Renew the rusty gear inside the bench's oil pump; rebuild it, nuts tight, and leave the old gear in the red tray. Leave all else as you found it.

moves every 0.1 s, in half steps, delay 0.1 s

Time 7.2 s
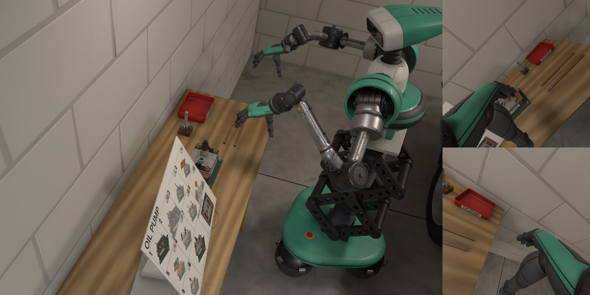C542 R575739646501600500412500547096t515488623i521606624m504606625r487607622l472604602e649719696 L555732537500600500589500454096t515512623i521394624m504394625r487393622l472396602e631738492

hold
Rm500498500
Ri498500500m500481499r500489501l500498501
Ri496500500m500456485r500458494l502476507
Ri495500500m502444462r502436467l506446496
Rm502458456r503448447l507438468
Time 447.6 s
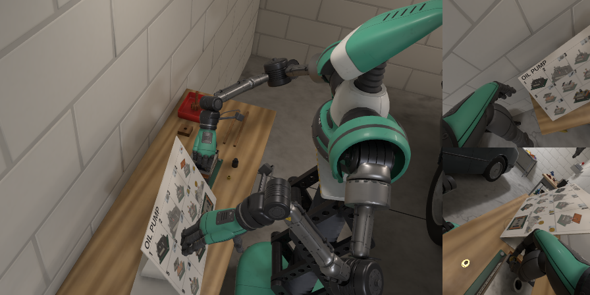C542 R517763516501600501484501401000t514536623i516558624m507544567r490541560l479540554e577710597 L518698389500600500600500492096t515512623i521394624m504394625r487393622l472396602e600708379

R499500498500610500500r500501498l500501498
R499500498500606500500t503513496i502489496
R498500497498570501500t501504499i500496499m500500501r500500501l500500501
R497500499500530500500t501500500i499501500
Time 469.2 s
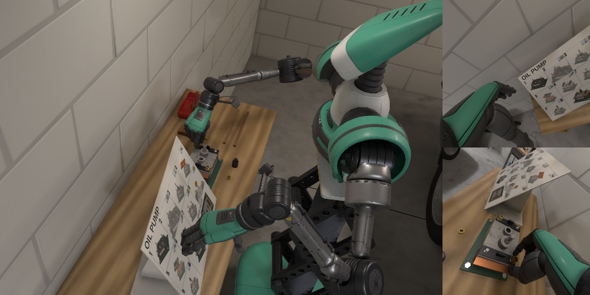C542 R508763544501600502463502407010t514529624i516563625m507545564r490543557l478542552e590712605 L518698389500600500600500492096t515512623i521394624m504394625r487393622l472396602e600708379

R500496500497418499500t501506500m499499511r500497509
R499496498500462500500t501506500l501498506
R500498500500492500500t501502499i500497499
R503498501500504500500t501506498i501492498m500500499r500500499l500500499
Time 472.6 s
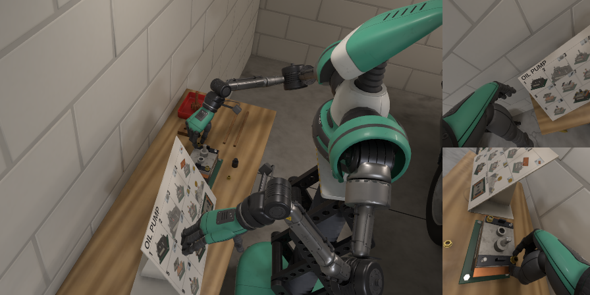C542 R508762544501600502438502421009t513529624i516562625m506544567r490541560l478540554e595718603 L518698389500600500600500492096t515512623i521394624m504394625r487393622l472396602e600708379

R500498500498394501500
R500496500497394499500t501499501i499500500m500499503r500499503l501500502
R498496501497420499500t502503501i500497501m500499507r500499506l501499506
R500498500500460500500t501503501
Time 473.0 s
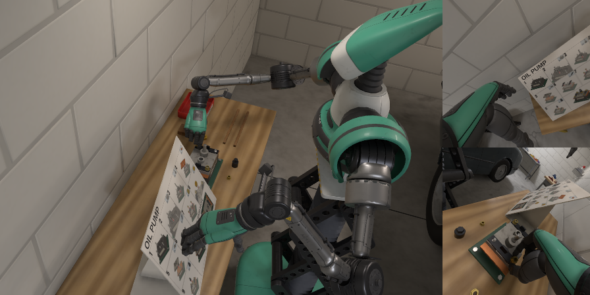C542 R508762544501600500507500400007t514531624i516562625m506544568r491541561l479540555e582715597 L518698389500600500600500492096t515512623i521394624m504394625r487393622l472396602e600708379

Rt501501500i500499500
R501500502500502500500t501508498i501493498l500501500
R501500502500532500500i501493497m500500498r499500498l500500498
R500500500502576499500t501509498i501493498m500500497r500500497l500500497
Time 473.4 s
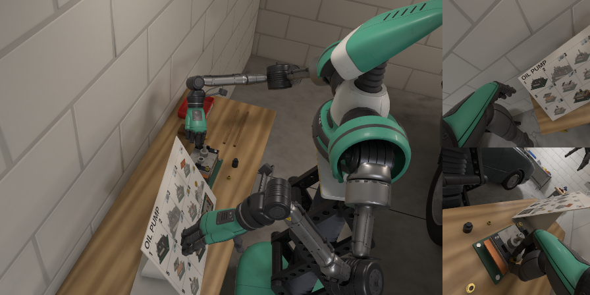C542 R508762544501600500514500401003t515533624i516559625m506543574r490540566l479539559e578714594 L518698389500600500600500492096t515512623i521394624m504394625r487393622l472396602e600708379

R500502500502608499500m500500497
R500502500500618500500t502509497i501493498m500500497r500501498l500501498
R502502499499616503500i501492497m500500497r500501498l500501498e573528517
R500502500499616503500e561544491
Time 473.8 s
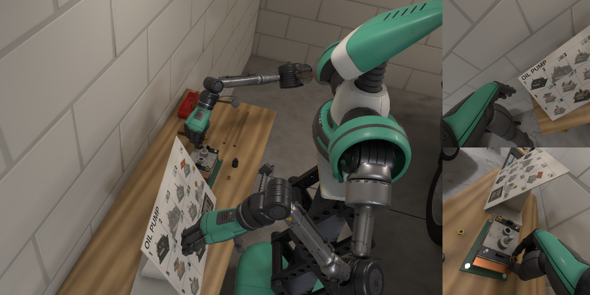C542 R508762544501600501445502417001t515535624i516559625m506544570r490541562l479540556e591716602 L518698389500600500600500492096t515512623i521394624m504394625r487393622l472396602e600708379

R499502498500620500500t502510497i502490497m500500498r500501498
R499502498500622500500
R500502500503624501500t502512496i502489496m500500498r499500498l500500499
R498502501503624501500t502513496i501488496l500500498
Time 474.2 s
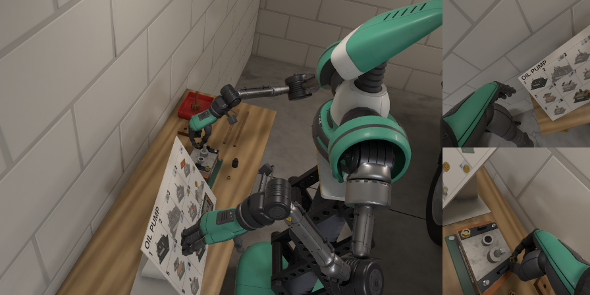C542 R508762544501600500401501485001t514535624i517558625m506544568r490542560l479540555e600726598 L518698389500600500600500492096t515512623i521394624m504394625r487393622l472396602e600708379

R500502500503604501500t501507498i500493498r500500499l500500499
R500500500503558501500t500501500i500499500m500500501r501500501l500500501
R500502500502520499500t500499500i501501500
R501502502502504499500t501498500i501502500
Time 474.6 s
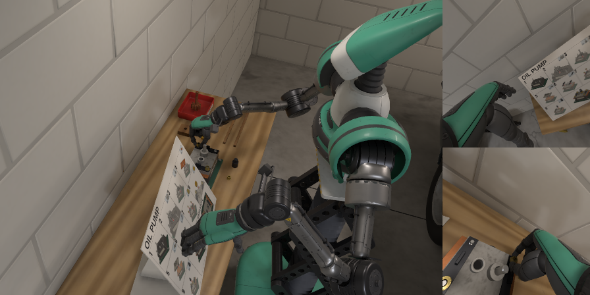C542 R508762544500600501409500541002t514534624i516559625m506544567r490541560l478540554e597734583 L518698389500600500600500492096t515512623i521394624m504394625r487393622l472396602e600708379

R501502502502480499500t500498500i500502500
R500502500502434499500t500497500i500503500
R502502499499396498500t499496500
R504502502499380498500
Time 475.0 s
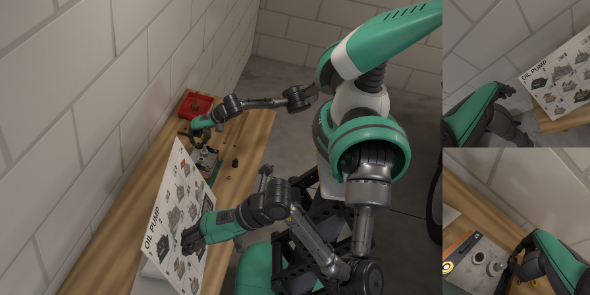C542 R507762544501600502401501515004t515534624i517562625m506544568r491541561l478540555e598732587 L518698389500600500600500492096t515512623i521394624m504394625r487393622l472396602e600708379

R505500504498378501500t498495500
R502500503498378501500t498494501
R501498502496378501500t499497501
R498496501496380501500t500501500i499499500
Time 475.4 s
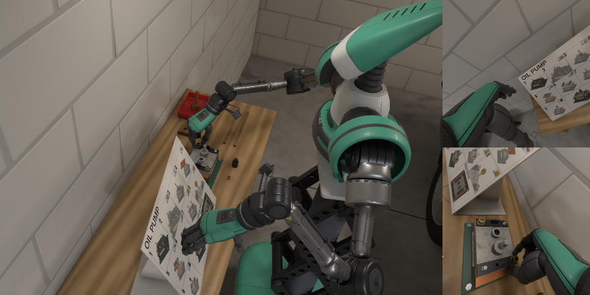C542 R508763544501600503423503436010t514529624i517563625m506544568r491541561l478540555e598722601 L518697389500600500600500492096t515512623i521394624m504394625r487393622l472396602e600708379

R498496501496380501500
R497496499498378501500
R500496500497398499500t502505500i500495500m500500506r499499506l501499504
R499496498497444499500
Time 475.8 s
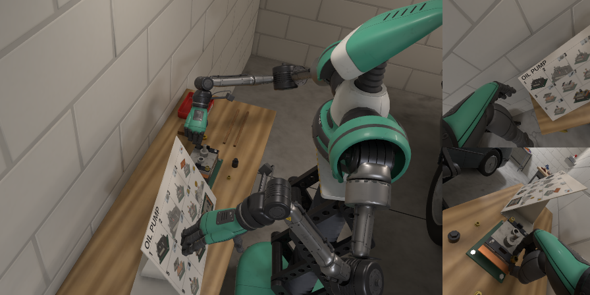C542 R508763544500600502496502400008t514530624i516563626m506544568r491541561l478540555e585716598 L518698389500600500600500492096t515512623i521394624m504394625r487393622l472396602e600708379

hold
Rt500501500i500496499r500500501
R503500501500524500500t500508497i501490496m500500499r500500498l500500499
R500500500500568500500t501516494i503483493m500500497r500500497l500500497
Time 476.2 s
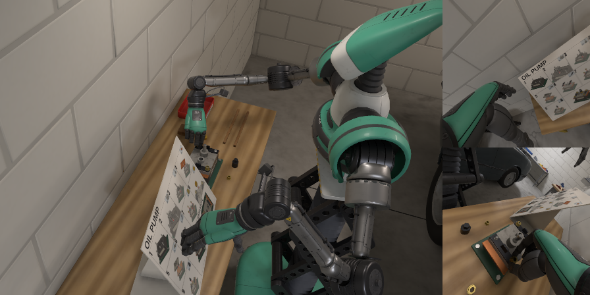C542 R508762544501600501510501400004t515533624i516559626m506544574r490540566l479539559e579715594 L518698389500600500600500492096t515512623i521394624m504394625r487393622l472396602e600708379

R501502502500602500500t502519493i503481493r500500497
R501500502500616500500i503483493m500500497r500500497l501501497
R501500502501618502500m500500497r500500497e569518525
R500502500501618502500m500500497r500500497l501501498
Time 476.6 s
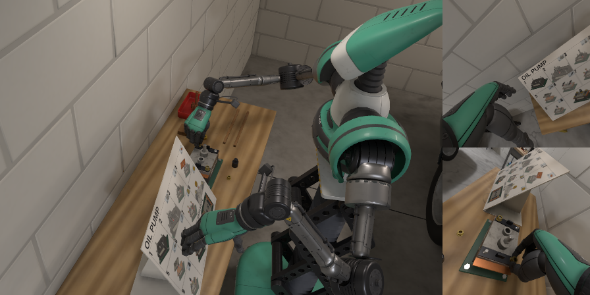C542 R508762544501600501444501417001t514535623i516558625m507544570r490540562l479540556e591717602 L518698389500600500600500492096t515512623i521394624m504394625r487393622l472396602e600708379

R500502500500618500500m500500497r500500497l500500498
R500502500500622500500
R500502500503624501500t504517494m500500497r500501497l500500498
R500502500503626501500
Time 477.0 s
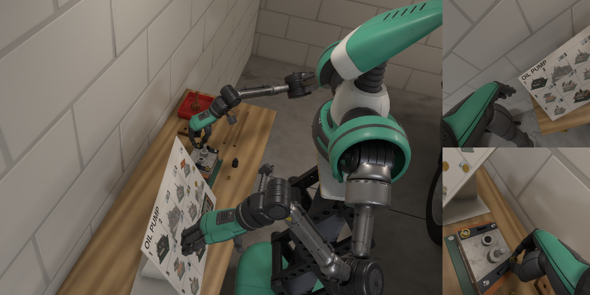C542 R508762544501600500401501486001t514535623i516557625m507544567r490540559l479540553e599724599 L518698389500600500600500492096t515512623i521394624m504394625r487393622l472396602e600708379

R500502500503612501500t502512496i502489496r500500499
R500500500500568500500t500503499i501498499m500500501r500499501l500500501
R500500500502526499500t499500500i500501500m500500502
R501502502502506499500t500499500i500501500r500500501
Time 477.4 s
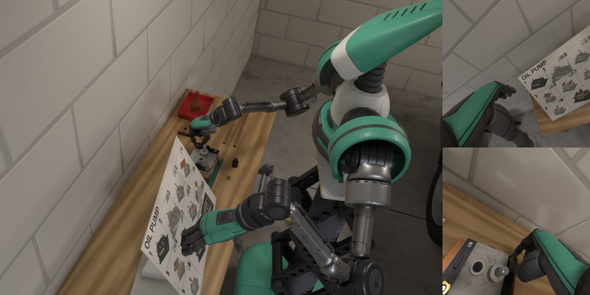C542 R508762544500600500411500546002t514534624i516558625m507544566r490540558l479540553e596733583 L518698389500600500600500492096t515512623i521394624m504394625r487393622l472396602e600708379

Rt500498500i499502500
Rt500498500
Rt500497500
Ri500501500
hold
